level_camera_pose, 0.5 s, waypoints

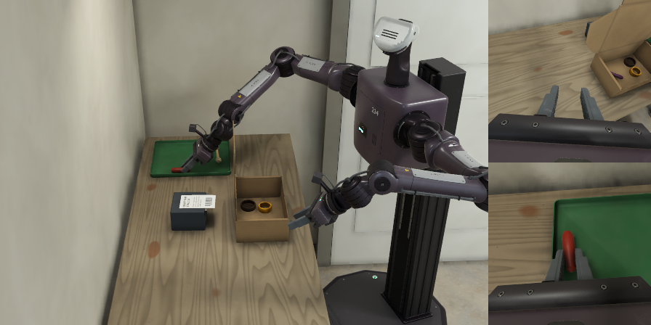R -234 1219 2024, -69 72 -6, -8 0 100, 18. L 132 1027 1420, -71 64 30, 40 0 92, 36. Base. Camera 1241, -1 51 86, 100 1 0
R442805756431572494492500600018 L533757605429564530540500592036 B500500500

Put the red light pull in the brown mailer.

R454792756430571495492500600000
